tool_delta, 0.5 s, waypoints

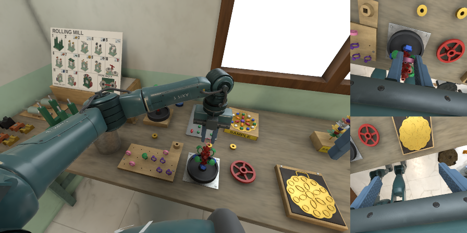R 382 260 169, 0 100 0, 96 0 -27, 110. L 115 412 351, -1 99 -10, 97 -1 -23, 22. Base. Head 16 41. Camera 546, 0 66 75, 100 0 0

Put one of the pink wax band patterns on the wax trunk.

R500500500 L494499505500500500499
